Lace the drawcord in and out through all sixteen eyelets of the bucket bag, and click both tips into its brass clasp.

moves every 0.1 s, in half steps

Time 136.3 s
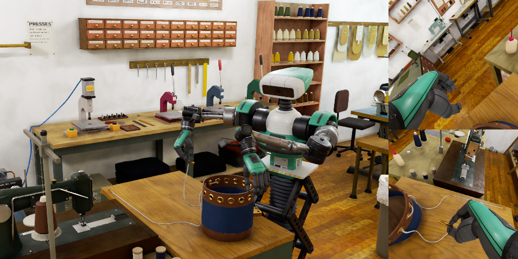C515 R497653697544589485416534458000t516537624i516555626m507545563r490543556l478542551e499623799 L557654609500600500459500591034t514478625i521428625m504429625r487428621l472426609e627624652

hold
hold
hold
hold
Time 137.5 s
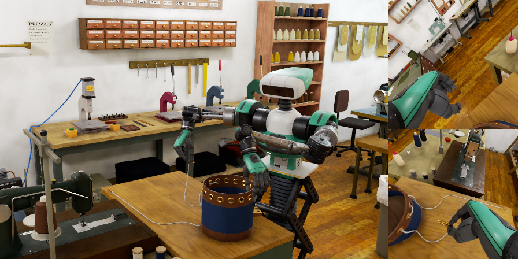C515 R497653697544589485416534458000t515536624i517555626m507545563r490543556l478542551e499623799 L557653609500600500459500591034t514478625i521428625m504429625r487428621l472426609e627624652

Lt501504500i500495501m500504498r500501500
Lt500514501i498484502m500517487r501512495l501506499
Lt500526500i496473500m501526469r502529476l505525489
Lt500530498i495473498m502523459r503531455l507534471
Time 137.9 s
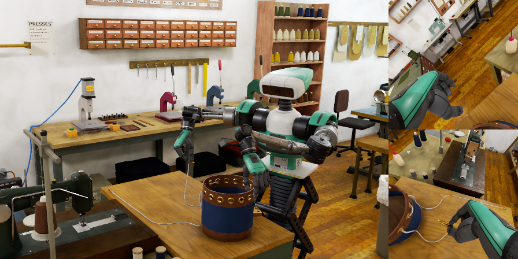C515 R497653697544589485416534458000t515536624i517555626m507545563r490543556l478542551e499623799 L557653609500600500459500591042t515485626i520418627m504440618r488435619l473429608e627624652

Li496481497m502511467r502518456l505528457
Lt501512498m501502480r501505472l501511464
Lm500500491l500501479
Lm500500495
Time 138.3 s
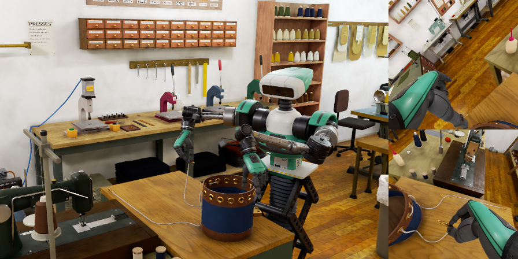C515 R497653697544589485416534458000t515536624i517555626m507545563r490543556l478542551e499623799 L557653609500600500459500591071t515512623i515396624m506456577r490460571l478461563e627624652

Lr500499495l501500497
hold
Lr500500498
Lr500500499
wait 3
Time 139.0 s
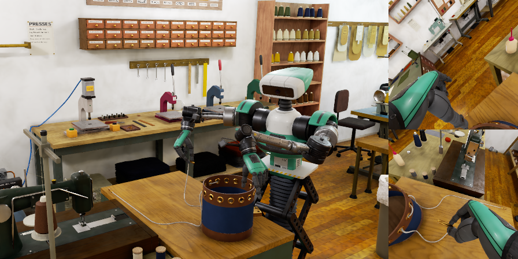C515 R497653697544589485416534458000t515536624i517555626m507545563r490543556l478542551e499623799 L557653609500600500459500591071t516512623i515396624m506456575r490460566l479461560e627624652

hold
hold
hold
Rt502510497
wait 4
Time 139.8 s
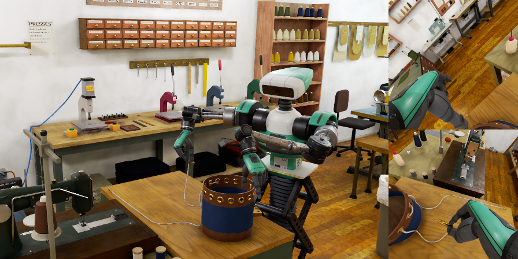C515 R497653697544589485416534458000t515536624i517555626m507545563r490543556l478542551e499623799 L557653609500600500459500591071t516512623i515396624m506456575r490460566l479461560e627624652

R508500499500502500500 L496500505506506502500t499493502i500502501
R514500498501504498500 L493502512513514502500t499487501i500508501
R521502496503506500500 L487504520519522505500t500484501i500512501
R525502497503506500500 L482502524521528506500t500488500i500512500
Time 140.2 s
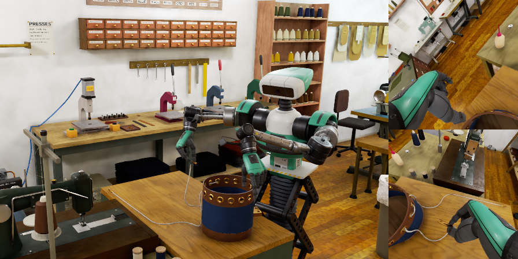C515 R500653696543589484415535461000t515536624i517555626m507545563r490543556l478542551e499623798 L555654613499599511470489595052t515498624i515406625m506456575r490460566l479461560e628625652

R526504495503508500500 L479500527522530507500t500489500i500512500
R525506497501508498500 L479498531524530505500t500488500i500512500
R525508497501506498500 L479498534524528505500t500487500i500513500
R525508497503506500500 L478498536524528505500t500489500i500512500
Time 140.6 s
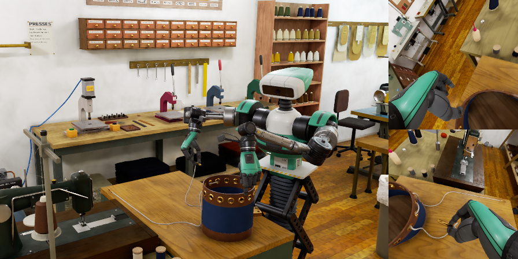C515 R506654696543589483413536466000t515536624i517555626m507545563r490543556l478542551e499623796 L550654620499596528491472596031t515485624i515421625m506456575r490460566l479461560e627626652

R526508495503508500500 L478498536524530505500t500491500i500512500
R526508495501508498500 L479500537524530505500t500492500i500512500
R528510496501506498500 L482502537524530505500t500491500i500511500
R528510496502506501500 L484504538522528507500t500491500i500505500
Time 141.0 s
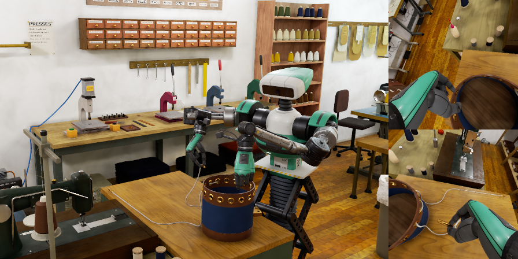C515 R511657695543589482412537471000t515536624i517555626m507545563r490543556l478542551e499624794 L546654628503590544514456589014t515475625i515434626m506457575r490460566l479461560e625627653

R528508496502506501500 L483506540522528507500t500496500i500504500
R527508498501508498500 L483508540522530507500i500501500
R527510498501508498500 L483512540524530508500t501495498i501508498m500500499r500500499l500500499
R528512496500506500500 L484512541524528508500t500498500i500501500m500500499r500500499
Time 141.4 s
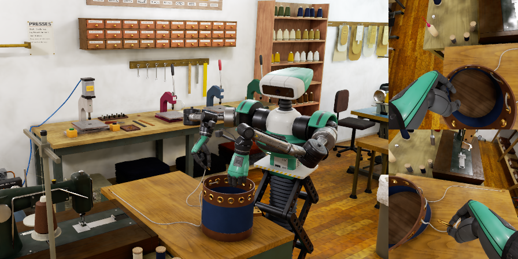C515 R517659694542589480410537476000t515536624i517555626m507545563r490543556l478542551e499625791 L543656637509581557534443575007t515469624i516439625m506456574r490460566l479461559e623629654

R528512496500506500500 L487514540521530509500t500496499i500505499
R530512497500506500500 L489516542521530509500t500493498i501507498m500500497r500500497l500499498
R530512497500508500500 L489518542523528510500t499501500i499498500m500500501r500500501l500500501
R530512497500508500500 L489518544522528511500i499495501m500500501r500500501e494516505
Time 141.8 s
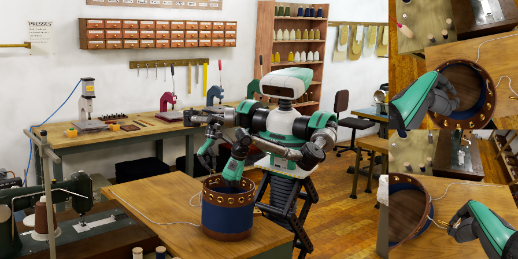C515 R523661693540589478409537481000t515536624i517555626m507545563r490543556l478542551e499626788 L540659647517572567553436556002t515466623i516442624m506457573r490460565l479461559e621633656

R530512497498508499500 L490520543522528511500t500505502
R531512496497506500500 L493522542523528513500
R532512494497506500500e500498483 L495524544524528511500e495516506
R532512491498508499500 L493522545523528513500e496510505
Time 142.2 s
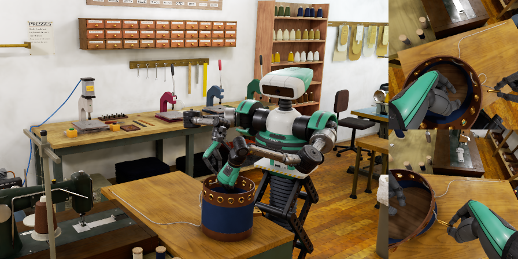C515 R530664692539588474408536485000t515536624i517555626m507545563r490543556l478542551e499626785 L539663656526562574568434532008t515470625i515437625m506456574r490460566l479461560e620637657

R531512489498508499500 L493524545523526513500e496510505
R532512487498508499500 L496524545523526513500e494514508
R528510489498506499500 L497520538517522510500
R522506491498504499500 L498514529514516508500
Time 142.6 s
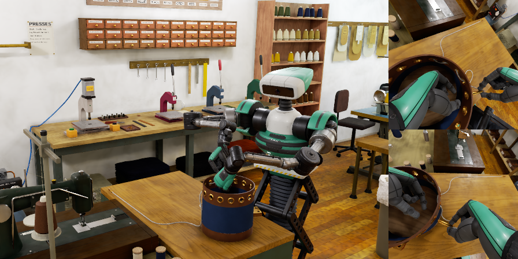C515 R535666689538588472408537489000t515536624i517555626m507545563r490543556l478542551e500627780 L538667664534555577576437512008t515470625i515437625m506456574r490460566l479461560e618639659

R512504497 L500508517509508504500
hold
hold
hold
